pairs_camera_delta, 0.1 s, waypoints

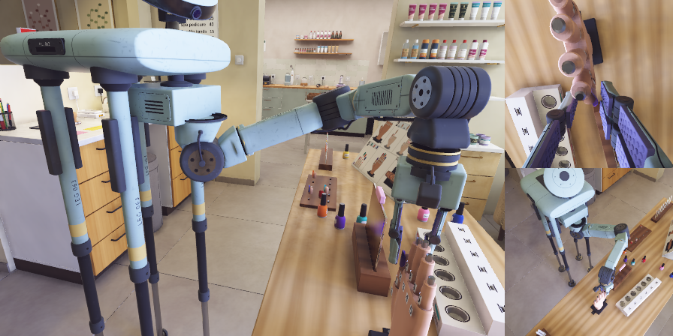R 252 132 469, -2 94 33, -88 -18 44, 29. Base. Camera 451, 2 -94 -33

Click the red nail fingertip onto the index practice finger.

position x=+1 y=-35 z=-12 rotation rx=+0.1 ry=-0.2 rz=+0.0 | base forward=+0 left=+0 turn_left=+0.0
